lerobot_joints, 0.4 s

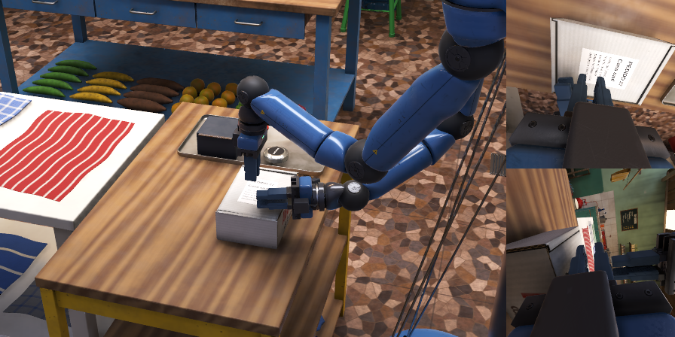R joints -47 -1 75 -110 -33 25, 519 79 118, 96 26 -6, 6 1 100, 15. L joints -21 26 84 -1 -109 22, 555 36 160, 2 0 -100, 2 -100 0, 15. Torso joints 736. Base. Camera 64 1581 1184, 26 -81 -53, -96 -29 -1
{"right_j1.pos": -46.5, "right_j2.pos": -1.0, "right_j3.pos": 74.6, "right_j4.pos": -109.6, "right_j5.pos": -33.3, "right_j6.pos": 25.2, "right_grip.pos": 16, "left_j1.pos": -20.9, "left_j2.pos": 26.1, "left_j3.pos": 83.8, "left_j4.pos": -0.5, "left_j5.pos": -108.9, "left_j6.pos": 21.9, "left_grip.pos": 16, "t1.pos": 735.7, "forward.pos": 0.0, "left.pos": 0.0, "turn_left.pos": 0.0}

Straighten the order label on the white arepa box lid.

{"right_j1.pos": -43.3, "right_j2.pos": -12.0, "right_j3.pos": 94.8, "right_j4.pos": -94.9, "right_j5.pos": -28.8, "right_j6.pos": 7.9, "right_grip.pos": 59, "left_j1.pos": -20.8, "left_j2.pos": 26.7, "left_j3.pos": 84.2, "left_j4.pos": -0.5, "left_j5.pos": -109.8, "left_j6.pos": 21.8, "left_grip.pos": 60, "t1.pos": 735.7, "forward.pos": 0.0, "left.pos": 0.0, "turn_left.pos": 0.0}
